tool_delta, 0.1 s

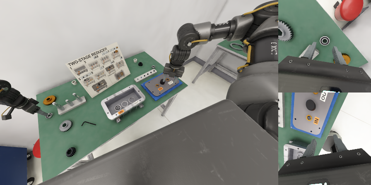R 205 476 425, 0 100 0, 94 0 -35, 57. L -659 593 246, 0 100 0, -91 0 42, 55. Base. Camera 665, 0 82 57, 100 0 0

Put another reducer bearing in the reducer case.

R500500500 L500500533500500501500 B500500500
